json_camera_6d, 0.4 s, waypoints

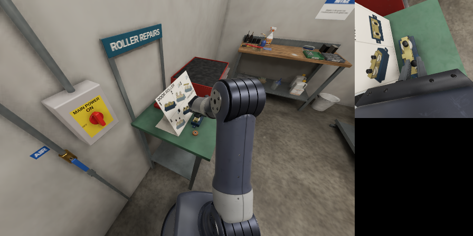R 160 -27 823, 28 20 94, 89 32 -33, 17. Base. Camera 669, 0 -70 -72
{"arm": {"position": [0.160, -0.027, 0.823], "rotation": [0.366, -0.926, 0.093, 0.888, 0.318, -0.332], "gripper": 0.017}, "base": [0.000, 0.000, 0.000]}

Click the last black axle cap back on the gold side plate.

{"arm": {"position": [0.145, -0.028, 0.835], "rotation": [0.366, -0.926, 0.091, 0.889, 0.319, -0.329], "gripper": 0.000}, "base": [0.000, 0.000, 0.000]}
